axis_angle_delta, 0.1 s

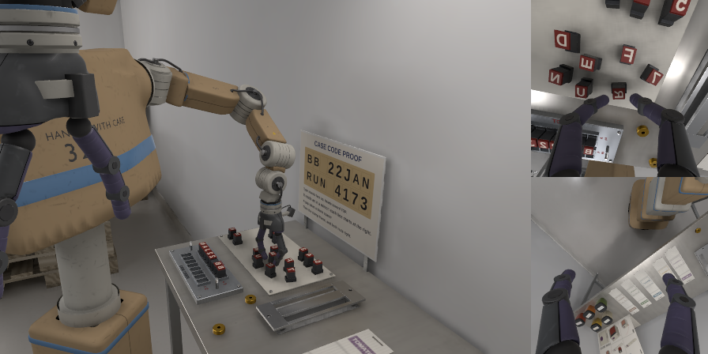R 338 -372 481, 0 0 -100, 0 100 0, 126, tips 0 -74 146, 0 74 147. L 313 374 59, 0 0 -100, 85 -53 0, 30, tips 0 23 146, 0 -23 147. Base. Camera 580 -618 630, -26 92 -30, 96 28 0

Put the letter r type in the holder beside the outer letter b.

right position: 0.0 0.0 0.0; rotation: 0.14 0.99 0.08 0.1; index: 0.0 0.0 0.0
left position: -0.1 0.0 -0.1; rotation: -0.56 0.30 -0.78 0.4; thumb: 0.0 0.0 0.0; index: 0.0 0.0 0.0
base: 0.0 0.0 0.0
